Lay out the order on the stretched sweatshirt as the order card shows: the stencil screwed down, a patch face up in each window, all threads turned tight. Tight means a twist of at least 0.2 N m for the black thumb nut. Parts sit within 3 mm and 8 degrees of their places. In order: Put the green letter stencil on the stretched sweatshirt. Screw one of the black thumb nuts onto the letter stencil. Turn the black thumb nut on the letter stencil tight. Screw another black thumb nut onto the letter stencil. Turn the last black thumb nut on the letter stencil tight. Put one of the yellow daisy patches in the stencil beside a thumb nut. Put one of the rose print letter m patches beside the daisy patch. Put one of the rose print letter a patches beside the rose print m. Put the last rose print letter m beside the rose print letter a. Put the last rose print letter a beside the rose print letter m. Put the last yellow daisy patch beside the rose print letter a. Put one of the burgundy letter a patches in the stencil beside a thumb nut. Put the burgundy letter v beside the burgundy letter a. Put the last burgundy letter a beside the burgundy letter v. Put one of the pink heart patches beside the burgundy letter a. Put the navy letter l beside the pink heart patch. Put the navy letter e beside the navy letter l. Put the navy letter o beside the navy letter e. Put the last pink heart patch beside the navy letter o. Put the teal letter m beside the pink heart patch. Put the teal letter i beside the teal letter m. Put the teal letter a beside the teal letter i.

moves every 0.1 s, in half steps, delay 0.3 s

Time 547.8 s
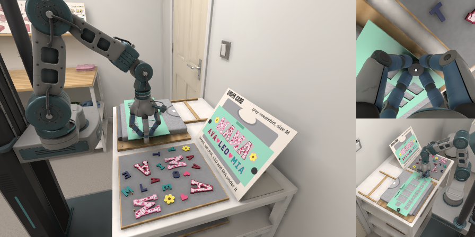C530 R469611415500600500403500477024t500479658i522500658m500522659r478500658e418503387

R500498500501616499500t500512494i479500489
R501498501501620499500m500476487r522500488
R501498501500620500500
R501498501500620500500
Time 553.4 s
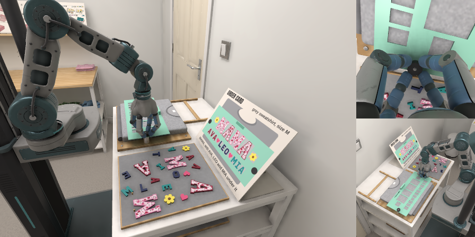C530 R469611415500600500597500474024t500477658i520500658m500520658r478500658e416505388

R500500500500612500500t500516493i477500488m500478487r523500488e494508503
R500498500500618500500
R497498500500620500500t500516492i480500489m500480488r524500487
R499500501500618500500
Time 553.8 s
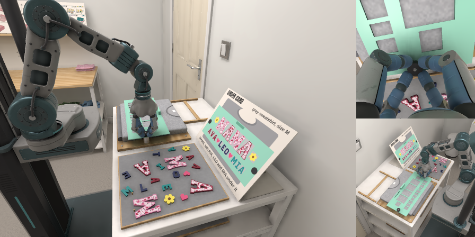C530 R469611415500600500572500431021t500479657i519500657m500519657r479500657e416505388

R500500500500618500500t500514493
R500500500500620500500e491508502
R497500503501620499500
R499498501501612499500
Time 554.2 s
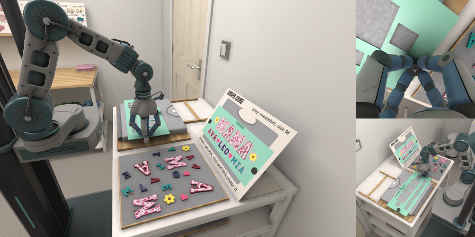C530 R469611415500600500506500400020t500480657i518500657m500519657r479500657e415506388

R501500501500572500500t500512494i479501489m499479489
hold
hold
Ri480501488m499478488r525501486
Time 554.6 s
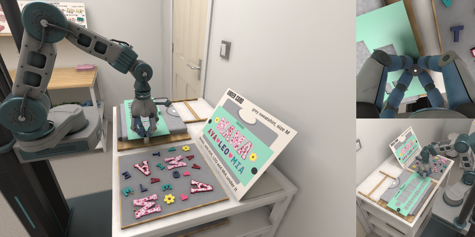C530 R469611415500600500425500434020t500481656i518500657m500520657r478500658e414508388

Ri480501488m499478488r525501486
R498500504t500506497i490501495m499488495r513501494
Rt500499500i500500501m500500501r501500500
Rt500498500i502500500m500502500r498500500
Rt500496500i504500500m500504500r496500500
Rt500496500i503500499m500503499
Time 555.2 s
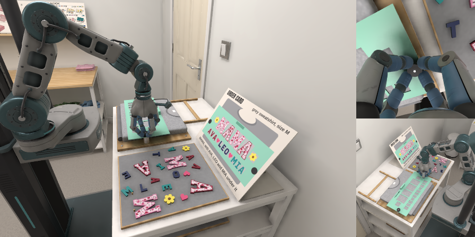C530 R469611415500600500422500438021t500481656i518500657m500520657r477500658e414508389

hold
Rt500499500
hold
R500498500
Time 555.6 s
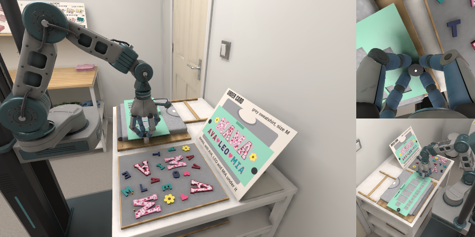C530 R469611415500600500421500438029t500476656i522500657m500525658r473500658e414508389

R500494500
R500486500
R500476500
R500470500t500499500i503500500m500501500
R501468499t500499501r501500500
R501468499t500498501i503500501
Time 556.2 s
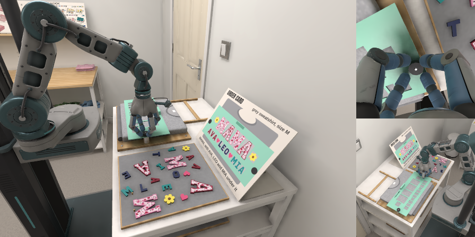C530 R469610415500600500422500438030t500476656i522500657m500525657r473500658e413507388

R500468500
R500474500
Ri501500500
hold
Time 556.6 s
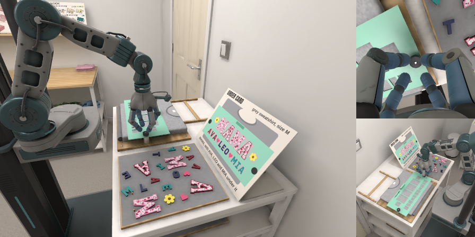C530 R469603415500600500422500438032t500474657i525500657m500526657r473500658e411506387

hold
Rt500496501i505500502m500504501r495500501
Rt500480505i520500505m500520505r473500506
Rt500461506i566500500m500540506r446500503
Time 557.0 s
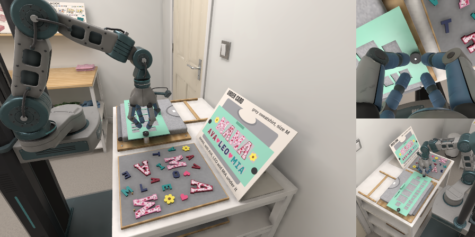C530 R469600415500600500421500438033t500474657i526500658m500526657r474500658e410505386

Rt500450501i576500490m500557500r424500489
Rt500454495i572500476m500545496r436500482
Rt500471494m500531494
Ri521500486r483500490
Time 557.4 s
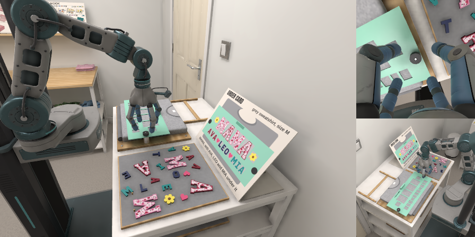C530 R469600415500600500421500438089t500444664i566500664m500553664r437500664e410505386

Ri509500492m500507498r486500489
Rr489500491
R503500494t500512500m500489500
R507500483500498500500m500489500
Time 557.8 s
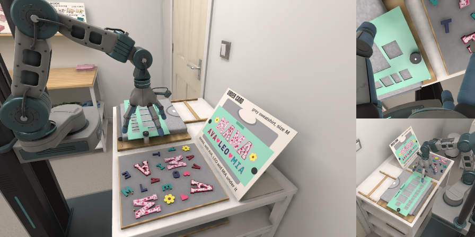C530 R469600415500600500422500438160t500407658i621500641m500592658r386500646e410505386

R513500461500496500500t500510499m500490499
R523500436500492500500t500510499m500491499
R533500411500490500500t500511499m500490499
R542500392500490500500t500512500m500489500
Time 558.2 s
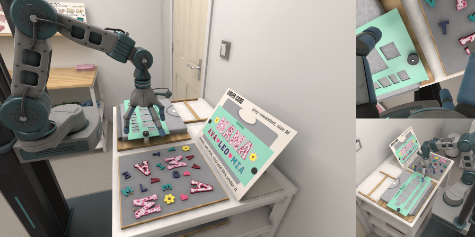C530 R470600413500600500422500438149t500417658i624500638m500585659r377500639e410505386

R547500379500490500500t500513500m500489500e519512470
R548500374500490500500t500513500m500488500e524522467
R548500371499492499500t500512500m500489500e529520463
R549500372499492499500t500512500m500488500
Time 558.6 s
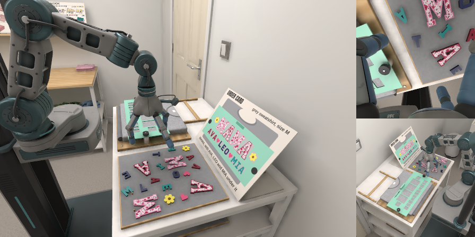C530 R477600393500600500427500432121t500431657i624500638m500571658r376500638e412506381

R549500378499490499500t500512500m500488500
R546500383499490499500t500512500m500488500
R539510400499490499500t500512500m500488500
R531526424499492499500t500512500m500488500
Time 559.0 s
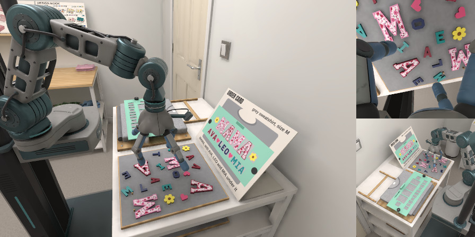C530 R486600369499600501431500427095t500445657i624500638m500560658r376500638e419510373

R521538452499494499500t500512500m500487500
R511540476t500512500m500487500e516522488
R505536493t500512500m500487500e509518495
R501526501t500512500m500487500e503510500
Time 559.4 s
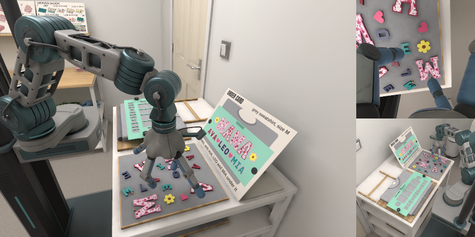C530 R494604346499600501437500422062t500463657i624500638m500544658r376500638e428515364

R500514503t500505500m500487500
Rm500498499
R500500500t500507497i499500501m500491496r502500502
Rt500502500i499500500m500496500r499500500
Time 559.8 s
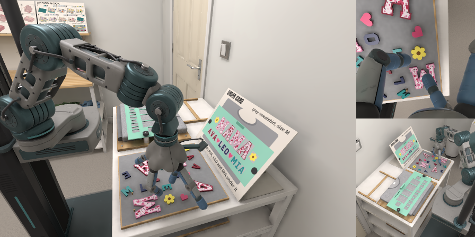C530 R495610344500600501438500422031t500478658i624500638m500528658r376500638e431519362

Rt500505498i499500501m500490497r502500501
Rt500509495i495500504m500483492r504500503
Rt500499501i501500499m500501501r499500499
R504506499t500500501i499500500m500499500r499500500
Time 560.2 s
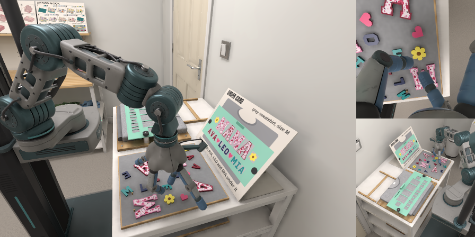C530 R495611344500600500438500422020t500482656i623500639m500520656r377500639e431519363

R507514496t500503499i495500504m500496498r504500504
R510528493t500496502i502500498m500505503r499500499
R510538493i503500498
R507538496
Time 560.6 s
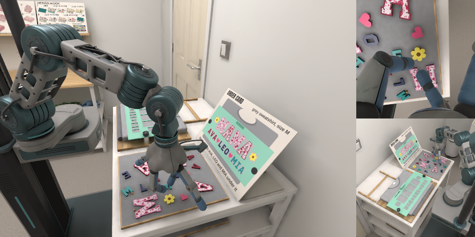C530 R495611344500600500438500422012t500484656i622500640m500514655r377500639e431519362

R503530500
R500520500
R500510500
R500504500
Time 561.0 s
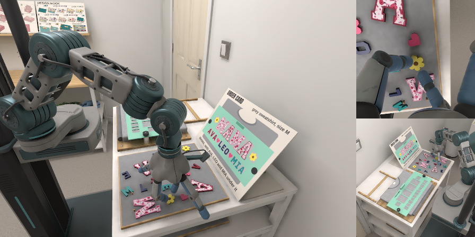C530 R497618343500600501438500422018t500481658i624500639m500518657r377500639e435522361

hold
Rm500501500
hold
hold
Rt500506500m500496501
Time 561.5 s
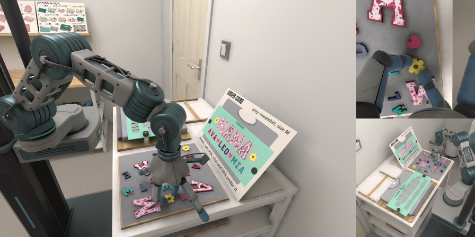C530 R497621343500600500438500422020t500480658i624500638m500519657r376500639e436523361

hold
Rt500506499m500495500
Rt500506499m500493499
Rt500501499m500493499
Rt500504498m500495497
Ri497500503m500494496r503500502
Ri495500504r504500504
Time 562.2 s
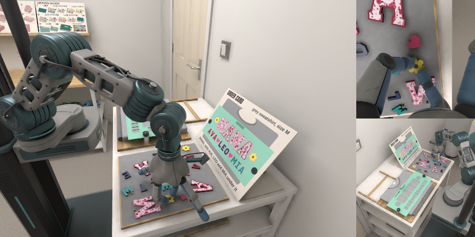C530 R497620343500600500438500422013t500485658i624500638m500516658r376500638e435523361

Rt500505498i495500504r506500505
Ri496500504r507500505
R500496500i493500505r505500504
R500486500r505500504
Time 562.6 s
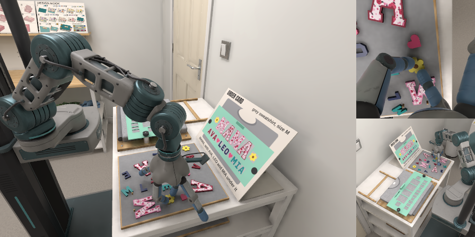C530 R497620343500600500438500422012t500485658i621500641m500516658r379500640e435523361

R500468503i497500502r504500503
R497446508500498500500i498500502
R492434524500494500500
R485432549499488501500e467474527
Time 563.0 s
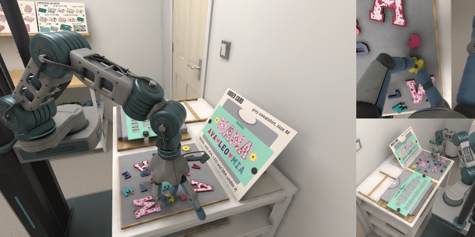C530 R497618343500600500438500422012t500485658i613500647m500516658r386500646e435523361

R478444577499482501500i502500498
R469466600500480500500i504500497
R464486619501478501500
R462496628501478501500i499500500
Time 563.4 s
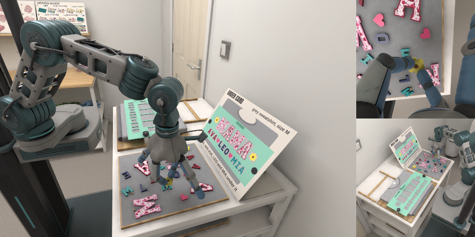C530 R496607348500600500441500419012t500485658i613500648m500516658r388500648e430517365

R461498633501478501500i500500499
R459500634501478501500i499500500
R459500634501478501500i497500502e478490541
R459500634501480501500e482496540
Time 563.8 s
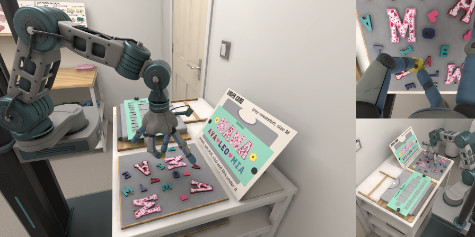C530 R488602375501600500456500410012t500485658i615500646m500516658r388500648e421511374

R461500633501480501500
R461500633501478501500
R461500633501478501500
R459500634500478500500
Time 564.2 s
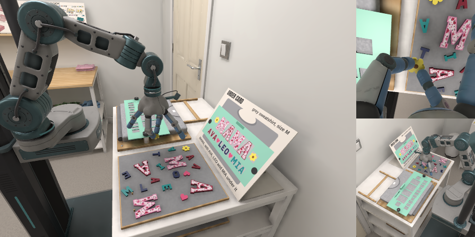C530 R481602400500600500469500405012t500485658i613500647m500516658r388500648e417508384

R461500633500478500500
R461500633501478501500
R461500633501478501500
R461500633503478500500
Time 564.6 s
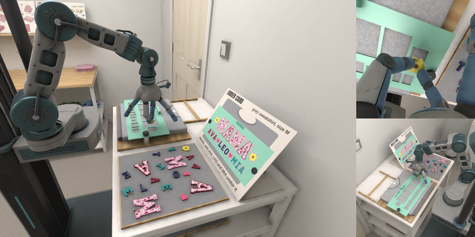C530 R472602429500600499485499401012t500485658i612500648m500516658r388500648e418507392

R461500633503478500500
R461500633500478500500
R461500633500480500500
R461502630503480500500e521534586
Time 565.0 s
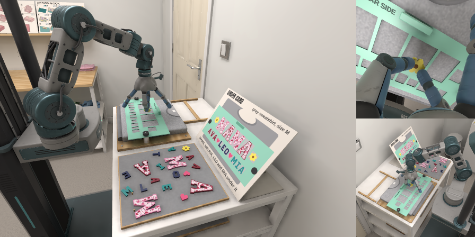C530 R463602460500600500503500400012t500485658i612500648m500516658r388500648e423509405

R463504617503478500500e516536580
R470514595501478499500
R481524571501482499500
R489530545503490500500
